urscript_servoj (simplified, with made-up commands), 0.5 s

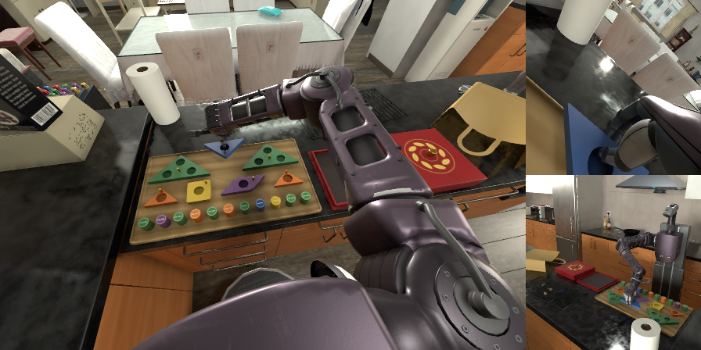R joints 93 19 -115 83 55 -60 89, 609 -38 74, 0 0 -100, 99 -14 0, 10, tips 12 27 104, 20 50 106, 5 50 105, -8 34 50, -18 34 45. Torso joints 666. Base. Head -19 56. Camera 120 -23 545, 53 -18 -83, -32 -95 0
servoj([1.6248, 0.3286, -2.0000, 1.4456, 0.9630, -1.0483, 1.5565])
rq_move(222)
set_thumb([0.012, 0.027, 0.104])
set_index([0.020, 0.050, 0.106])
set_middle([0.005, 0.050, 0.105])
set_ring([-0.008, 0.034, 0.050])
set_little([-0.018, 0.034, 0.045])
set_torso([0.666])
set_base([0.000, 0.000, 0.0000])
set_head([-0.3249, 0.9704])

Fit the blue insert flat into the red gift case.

servoj([1.7192, 0.7631, -2.0809, 1.7904, 0.8900, -0.8748, 1.3492])
rq_move(255)
set_thumb([0.014, 0.038, 0.101])
set_index([0.019, 0.043, 0.104])
set_middle([0.005, 0.045, 0.103])
set_ring([-0.008, 0.035, 0.048])
set_little([-0.018, 0.035, 0.043])
set_torso([0.667])
